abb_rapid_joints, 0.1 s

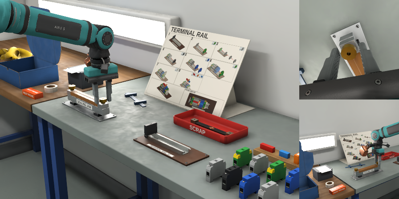R joints 25 -6 115 0 70 -70, 531 -215 72, 0 0 -100, -72 70 0, 36. Camera -1008 -910 635, 90 30 -32, 31 -95 -3
MoveAbsJ [24.5,-6.1,115.4,0.0,70.5,-70.4], vmax, fine, tool0;
g_MoveTo 36.2;

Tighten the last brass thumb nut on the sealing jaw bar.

MoveAbsJ [24.6,-6.0,115.3,0.0,70.5,-70.4], vmax, fine, tool0;
g_MoveTo 0.2;
